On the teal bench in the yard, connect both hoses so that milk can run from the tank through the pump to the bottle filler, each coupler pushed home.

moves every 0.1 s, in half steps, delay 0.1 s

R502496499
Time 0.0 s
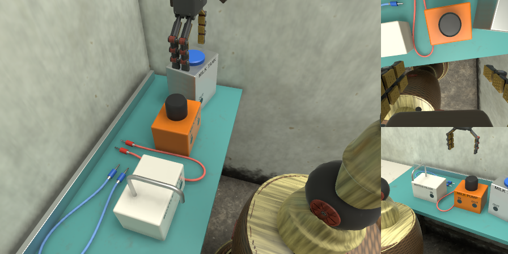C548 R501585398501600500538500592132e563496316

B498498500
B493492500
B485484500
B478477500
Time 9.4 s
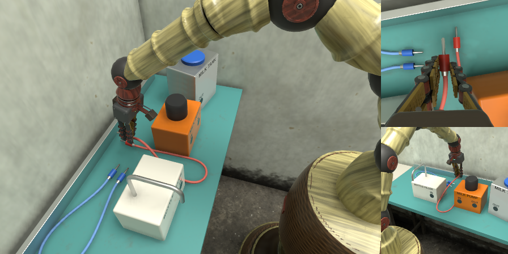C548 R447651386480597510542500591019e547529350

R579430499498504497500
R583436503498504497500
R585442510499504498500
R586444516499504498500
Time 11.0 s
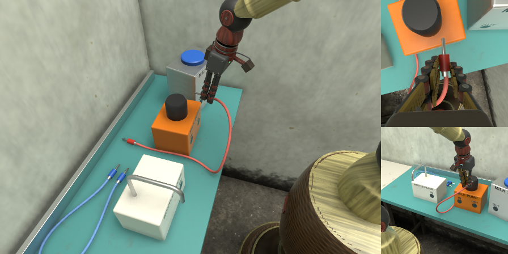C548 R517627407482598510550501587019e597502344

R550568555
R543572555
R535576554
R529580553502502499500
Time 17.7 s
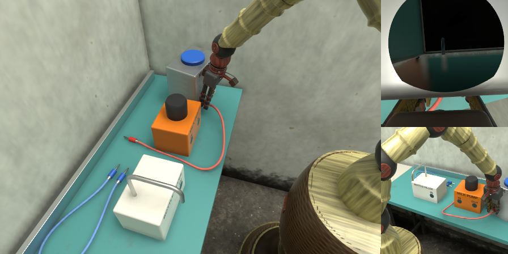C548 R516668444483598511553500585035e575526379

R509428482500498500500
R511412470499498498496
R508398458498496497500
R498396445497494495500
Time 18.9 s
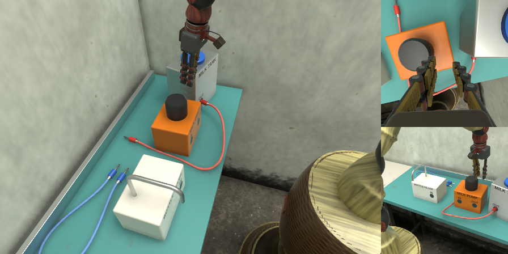C548 R496619422488599507547499588031e579509357

R389520470497496499500
R396540470497496499500
R403558470499496498500
R410568472
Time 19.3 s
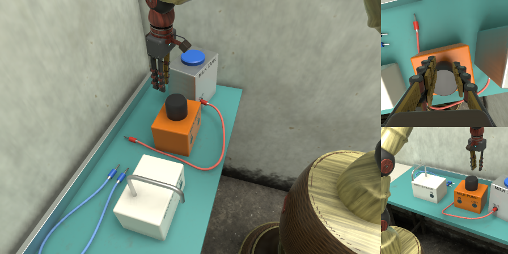C548 R472622416491599505545500589031e563518360

R417578472500498500500
R420582473497496499500
R425586472497496499500
R429588474500496500500
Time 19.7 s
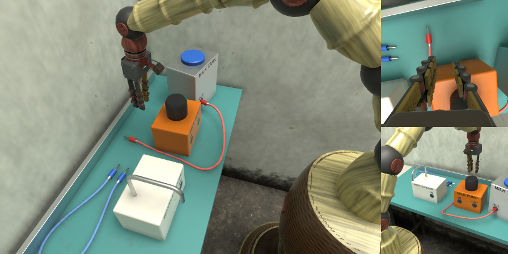C548 R454638410493600504543500590031e547532363

R438584477500496500500
R450576481
R466560487498498501500
R481542494
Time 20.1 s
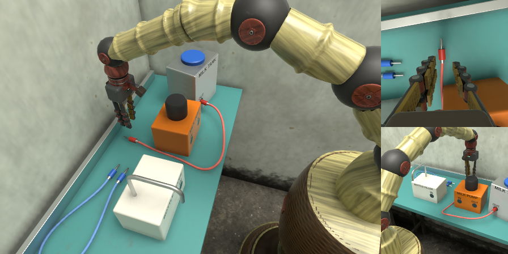C548 R440656406495600503541499591031e534548364

R494520499
R500506500
hold
hold
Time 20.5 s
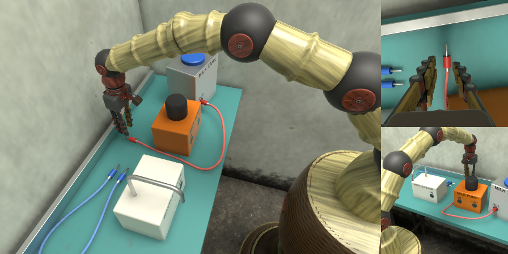C548 R437662405495600502540500592031e531553364

hold
hold
R505496504
hold
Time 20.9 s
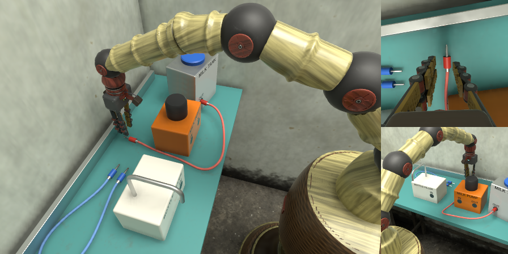C548 R437662405494600502540500592031e530553364

hold
hold
R508506502
R514516500
R520530498
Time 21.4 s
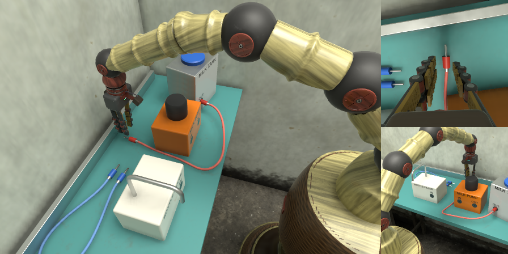C548 R437663405494600502540500592031e531553364

R522538497501498502500
R520548498
R514546500
R510544500
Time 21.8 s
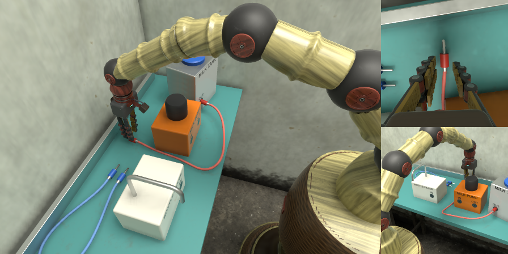C548 R441671404494600503539500592031e531553364

R506536501
R503524501
R503514501
R504506499
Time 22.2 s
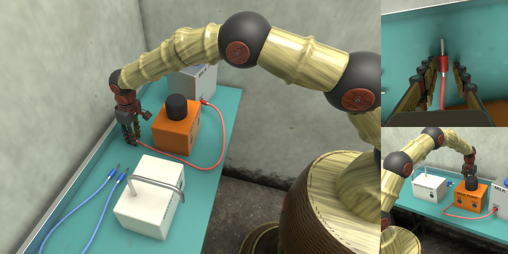C548 R441680405494600503539500592031e530557365

hold
hold
R504500499500500500469
hold
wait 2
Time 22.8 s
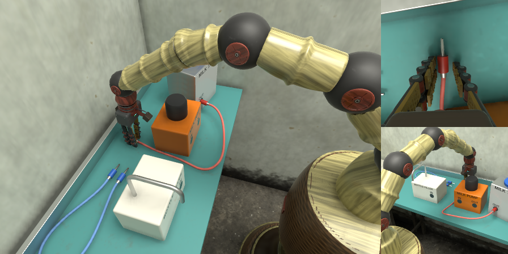C548 R442680405493600503539500592031e530558365

hold
hold
hold
hold
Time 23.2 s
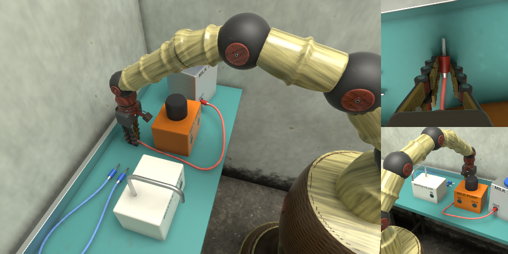C548 R442681404494600503539500592019e530558365

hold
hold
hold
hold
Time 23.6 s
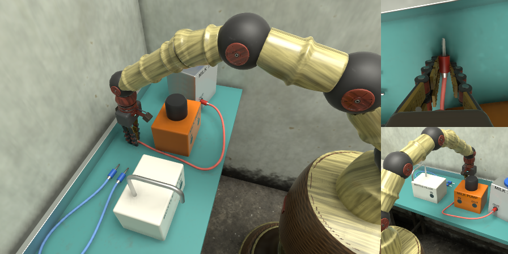C548 R442681404494600503539500592018e530558365

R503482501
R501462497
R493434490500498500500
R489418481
